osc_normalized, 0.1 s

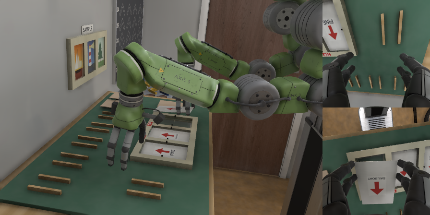R 387 -149 95, -11 12 -99, 14 98 10, 96, tips 18 -57 147, 18 56 147, -18 56 146, -18 -56 146. L 522 255 105, 7 -15 -99, 14 98 -14, 108, tips 18 62 147, 18 -61 147, -18 -62 147, -18 62 147. Base. Camera 352 924 489, 12 -93 -35, -99 -15 7

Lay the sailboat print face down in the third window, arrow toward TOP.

[-0.016, -0.015, -0.024, -0.031, 0.014, 0.040, -0.29, 0.000, 0.000, 0.000, 0.000, 0.000, 0.000, 0.000, 0.000, 0.000, 0.000, 0.000, 0.000, 0.003, 0.034, -0.015, 0.049, 0.000, 0.054, -0.70, 0.000, 0.000, 0.000, 0.000, 0.000, 0.000, 0.000, 0.000, 0.000, 0.000, 0.000, 0.000, 0.000, 0.000, 0.000]
